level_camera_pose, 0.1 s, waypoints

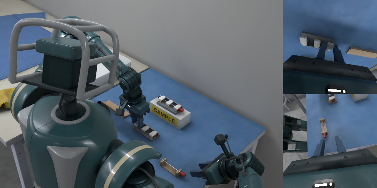R 195 845 767, -51 67 54, 72 -1 69, 34. L 0 870 1027, 13 98 13, -70 0 71, 24. Base. Camera 903, 1 58 81, 100 -2 0
R549711442449567554572499569034 L500718507513598513430500571024 B500500500

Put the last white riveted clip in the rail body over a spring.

L500717507512598513430499571028
